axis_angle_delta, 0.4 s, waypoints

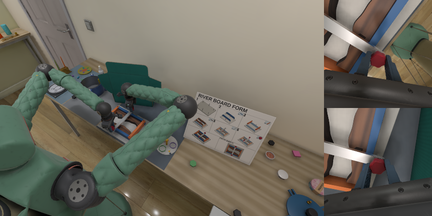R 710 -65 88, 0 0 -100, 95 31 0, 32. L 497 -20 87, 0 0 -100, -98 -18 0, 32. Base. Camera 22 -593 1039, 61 25 -75, 36 -93 -1

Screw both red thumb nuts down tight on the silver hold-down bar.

right position: 0.0 0.0 0.0; rotation: 0.00 0.01 -1.00 9.5; gripper: 4.5
left position: 0.0 0.1 0.1; rotation: 0.00 0.00 -1.00 13.5; gripper: 4.5
base: 0.0 0.0 0.0
